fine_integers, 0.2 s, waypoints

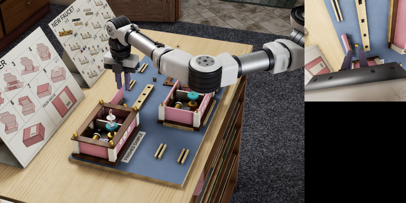R 792 207 102, -1 0 -100, -98 -19 1, 19. Base. Camera -72 1401 1060, 44 -69 -57, -86 -52 -2
79173,20726,10204,24124,-19959,-90,1905,0,0,0

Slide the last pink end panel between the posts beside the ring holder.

81983,21688,8565,24175,-20000,-18,1905,73,-50,0
